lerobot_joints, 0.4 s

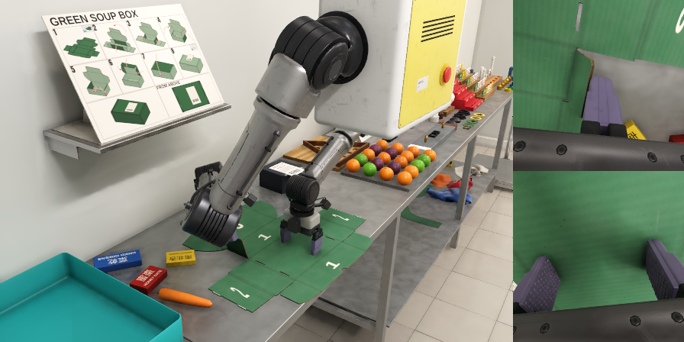R joints 37 24 -105 97 33 -69 1, 253 -66 15, 0 0 -100, -100 -2 0, 94. L joints 22 21 -53 87 45 -98 51, 364 116 77, -34 -2 -94, -7 100 0, 0. Torso joints 622. Base. Camera -442 942 763, 60 -70 -39, -76 -65 0
{"right_j1.pos": 36.9, "right_j2.pos": 23.7, "right_j3.pos": -104.6, "right_j4.pos": 97.2, "right_j5.pos": 32.5, "right_j6.pos": -68.7, "right_j7.pos": 0.9, "right_grip.pos": 100, "left_j1.pos": 21.6, "left_j2.pos": 20.9, "left_j3.pos": -52.7, "left_j4.pos": 87.2, "left_j5.pos": 45.2, "left_j6.pos": -98.1, "left_j7.pos": 51.4, "left_grip.pos": 0, "t1.pos": 622.2, "forward.pos": 0.0, "left.pos": 0.0, "turn_left.pos": 0.0}

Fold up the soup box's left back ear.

{"right_j1.pos": 36.2, "right_j2.pos": 22.6, "right_j3.pos": -104.7, "right_j4.pos": 95.0, "right_j5.pos": 32.2, "right_j6.pos": -67.5, "right_j7.pos": 0.7, "right_grip.pos": 100, "left_j1.pos": 19.4, "left_j2.pos": 16.6, "left_j3.pos": -55.7, "left_j4.pos": 88.8, "left_j5.pos": 35.3, "left_j6.pos": -88.8, "left_j7.pos": 55.4, "left_grip.pos": 0, "t1.pos": 621.0, "forward.pos": 0.1, "left.pos": 0.0, "turn_left.pos": 0.0}
